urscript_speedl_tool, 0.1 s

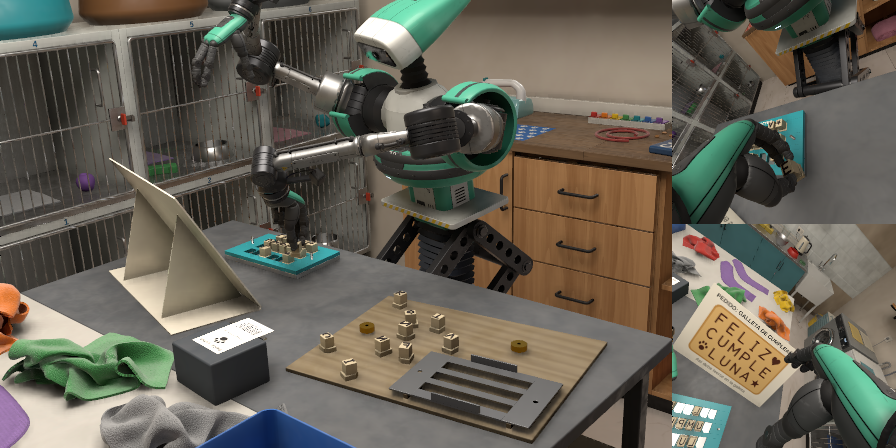R -255 242 1793, 0 100 0, -83 0 -56, 96, tips 15 -12 123, 21 106 124, 4 106 125, -13 107 122, -28 104 102. L -121 574 1622, 1 100 0, -25 0 -97, 15, tips 15 -32 123, 24 -63 125, 6 -62 125, -10 -43 56, -22 -42 51. Base. Camera 667, -2 32 95, 100 6 0

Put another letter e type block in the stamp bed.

speedl(in_tool([0.000, 0.000, 0.000, 0.00, 0.00, 0.00]), a=5) # right
rq_move(0) # right
set_thumb([0.000, 0.000, 0.000]) # right
set_index([0.000, 0.000, 0.000]) # right
set_middle([0.000, 0.000, 0.000]) # right
set_ring([0.000, 0.000, 0.000]) # right
set_little([0.000, 0.000, 0.000]) # right
speedl(in_tool([-0.268, -0.164, 0.017, 0.00, -0.02, 0.88]), a=5) # left
rq_move(254) # left
set_thumb([0.000, 0.000, 0.000]) # left
set_index([0.000, 0.000, 0.000]) # left
set_middle([0.000, 0.000, 0.000]) # left
set_ring([0.000, 0.000, 0.000]) # left
set_little([0.000, 0.000, 0.000]) # left
set_base([0.000, 0.000, 0.00])
